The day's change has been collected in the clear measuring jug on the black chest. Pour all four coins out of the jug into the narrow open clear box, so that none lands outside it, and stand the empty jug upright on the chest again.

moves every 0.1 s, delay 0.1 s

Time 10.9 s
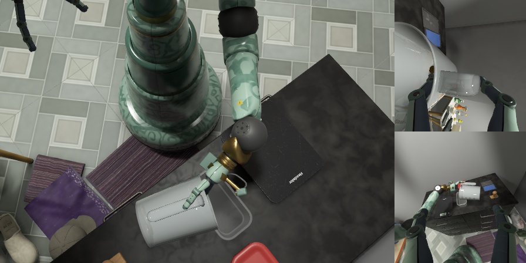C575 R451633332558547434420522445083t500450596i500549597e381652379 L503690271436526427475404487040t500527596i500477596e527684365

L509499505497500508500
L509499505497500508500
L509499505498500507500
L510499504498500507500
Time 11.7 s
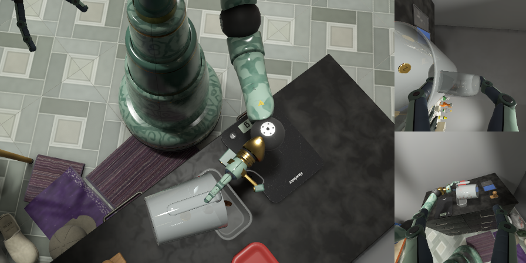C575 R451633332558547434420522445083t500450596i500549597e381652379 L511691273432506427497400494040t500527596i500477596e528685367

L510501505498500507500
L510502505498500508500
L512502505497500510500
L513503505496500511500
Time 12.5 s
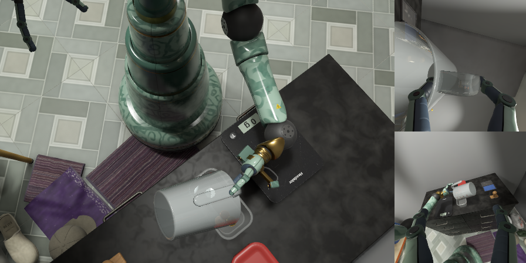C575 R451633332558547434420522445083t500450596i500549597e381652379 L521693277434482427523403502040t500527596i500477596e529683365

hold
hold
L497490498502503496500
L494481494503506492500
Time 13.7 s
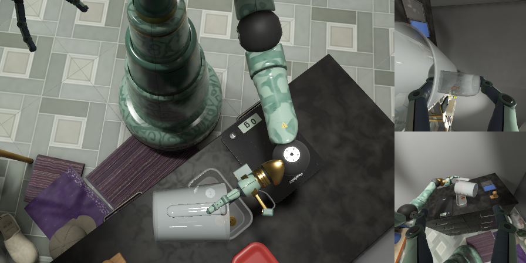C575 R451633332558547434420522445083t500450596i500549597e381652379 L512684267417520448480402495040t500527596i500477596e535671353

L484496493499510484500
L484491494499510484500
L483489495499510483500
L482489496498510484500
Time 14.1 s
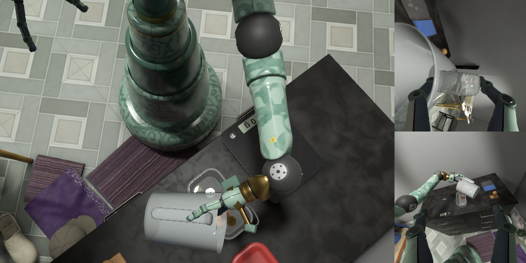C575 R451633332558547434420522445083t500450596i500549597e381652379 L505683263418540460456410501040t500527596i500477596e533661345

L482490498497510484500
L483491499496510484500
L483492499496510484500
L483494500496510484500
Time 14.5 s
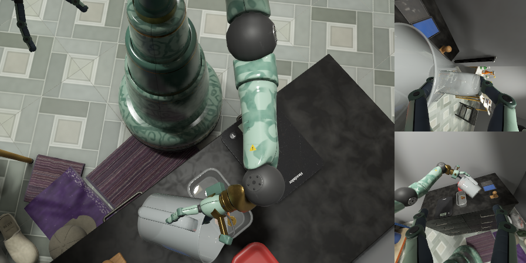C575 R451633332558547434420522445083t500450596i500549597e381652379 L497680262424558470437424513040t500527596i500477596e528652339

L483496502495510484500
L484498503494510484500
L484500504493510485500
L485501505493510485500
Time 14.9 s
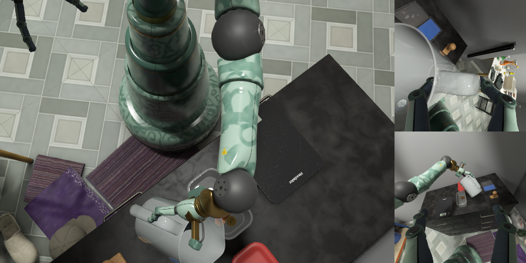C575 R451633332558547434420522445083t500450596i500549597e381652379 L490680261436572475424443530040t500528596i500477596e522645336

L486503506492510485500
L487504506492509486500
L487506507491509486500
L488508507491510486500
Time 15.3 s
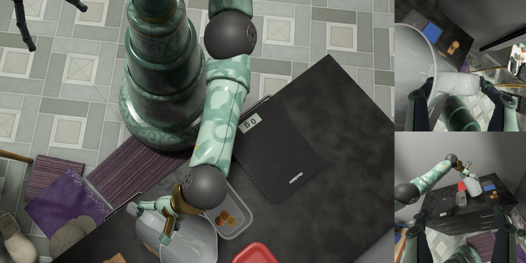C575 R451633332558547434420522445083t500450596i500549597e381652379 L484682262449582474419464547040t500528596i500477596e519646336

L490510507490510486500e492512504
L491511507490510487500
L492514507489510487500
L493517507488510487500t500458471i500548461
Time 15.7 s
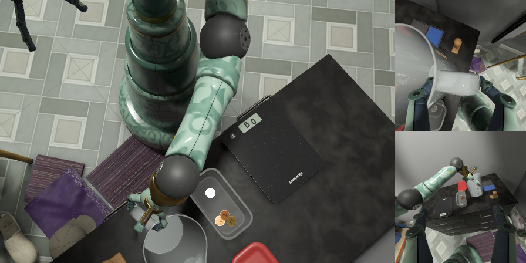C575 R451633332558547434420522445083t500450596i500549597e381652379 L480687264461586468423488562040t500528596i500477596e517652338

L494521507488510488500
L495527507488510489500
L497535506490508491500
L498541505492506493500
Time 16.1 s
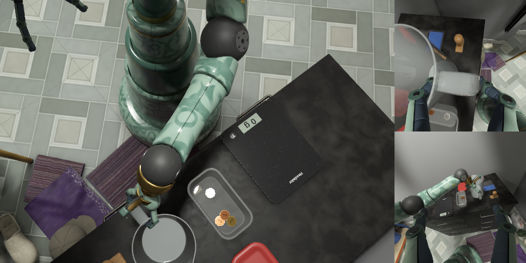C575 R451633332558547434420522445083t500450596i500549597e381652379 L477698266470586458433513573040t500528596i500477596e517659342

L499537503495503496500
L500527502
L501517502
L501509502
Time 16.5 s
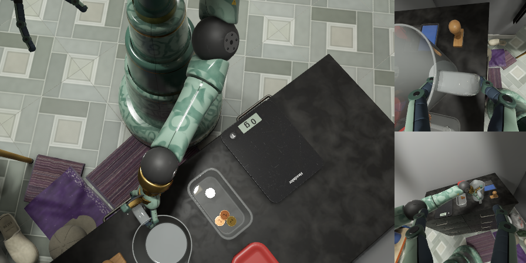C575 R451633332558547434420522445083t500450596i500549597e381652379 L476713267473585454437520575040t500528596i500477596e513663344

L502503502
hold
hold
Lt500473491i500533486
Lt500501500i500504500
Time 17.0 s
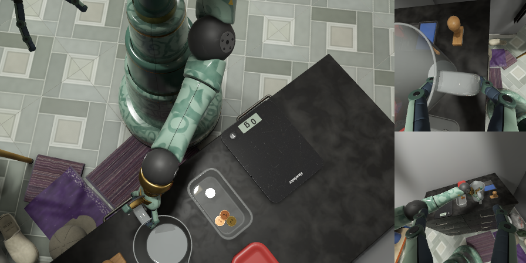C575 R451633332558547434420522445083t500450596i500549597e381652379 L476715267473584454437520575040t500527596i500477596e512662344

L501498502t500503500i500498500
L501497502t500505500i500497500
L500497503t500509500i500489500
L501494503t500519499i500475499
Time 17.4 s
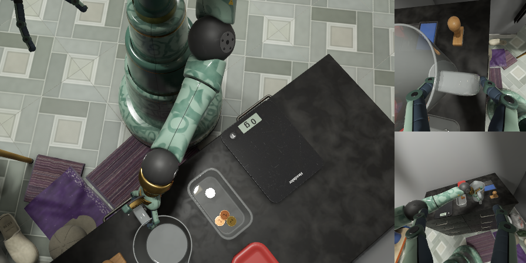C575 R451633332558547434420522445083t500450596i500549597e381652379 L476714267473584454437520575047t500531596i500473596e512662344

L503483506t500516500i500478500
L506470510t500511500
L509461517i500496500e529509507
L512457524
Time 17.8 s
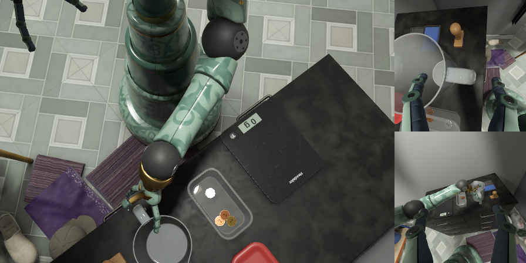C575 R451633332558547434420522445083t500450596i500549597e381652379 L478706269473584454437520575083t500549596i500450596e518664345

L513458529
L513461532
L511468531
L509475527
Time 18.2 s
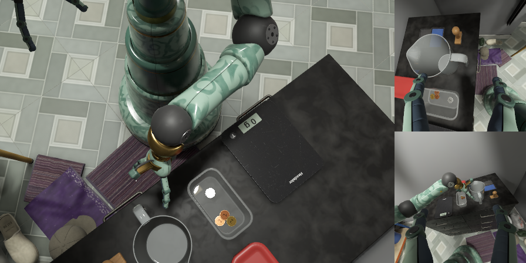C575 R451633332558547434420522445083t500450596i500549597e381652379 L483689281473584454436520574083t500550597i500451597e532667349

L506486516
hold
hold
hold
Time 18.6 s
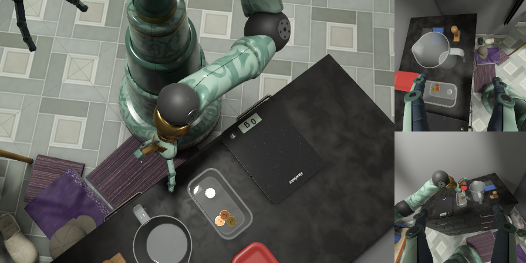C575 R451633332558547434420522445083t500450596i500549597e381652379 L485684286473584454436520574083t500550597i500451597e538667351

hold
hold
hold
hold
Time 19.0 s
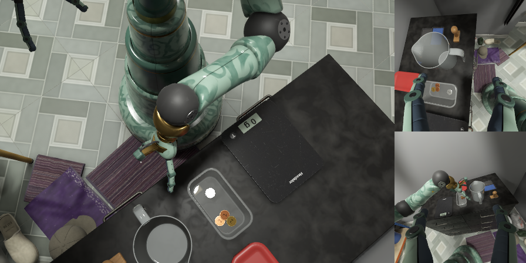C575 R451633332558547434420522445083t500450596i500549597e381652378 L485684286473584454436520575083t500550597i500451597e538667350

hold
hold
hold
hold
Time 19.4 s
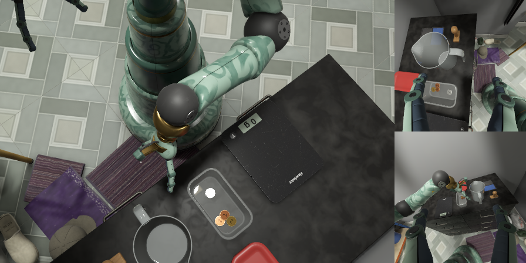C575 R451633332558547434420522445083t500450596i500549597e381652379 L485684286473584454436520575083t500550597i500451597e538667350

done
